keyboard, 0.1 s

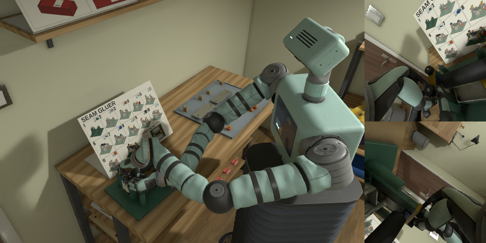R -194 842 743, -73 24 64, -66 0 -75, 19, tips 13 17 104, 13 61 105, 5 36 62. L -198 837 745, 0 100 0, 97 0 -24, 19, tips 13 -17 104, 13 -61 105, 6 -36 62. Base. Camera 992, 0 61 79, 100 0 0

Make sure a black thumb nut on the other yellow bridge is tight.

R> s1 q4 x1 thumb 0 -5 0 index 0 5 0 middle 0 0 2 L> q3 x1 thumb 0 5 0 index 0 -6 0
